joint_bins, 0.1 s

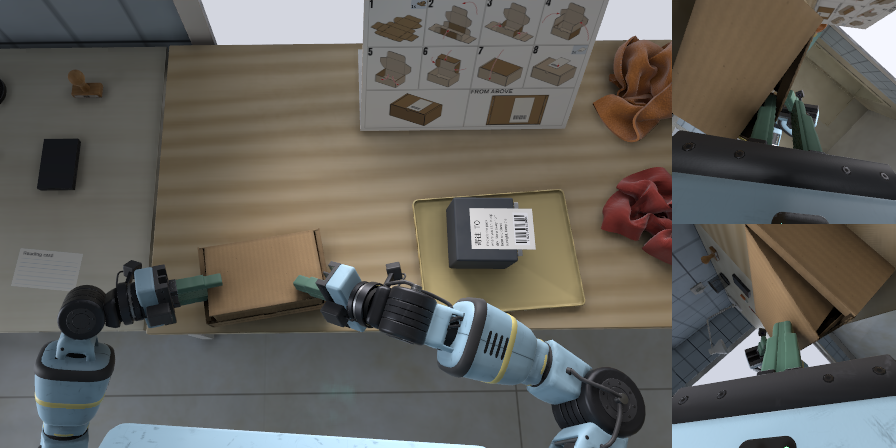R joints 98 36 -72 110 69 -44 114, 538 13 117, 32 76 -56, -51 -36 -78, 0. L joints 54 31 -10 101 102 -71 56, 538 162 109, 22 -95 -21, 42 -10 90, 19. Torso joints 344. Base. Camera 390 -44 1023, 27 0 -96, -1 -100 0

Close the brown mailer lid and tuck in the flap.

126 129 127 127 127 130 127 0 128 128 128 128 128 128 128 49 128 128 128 128
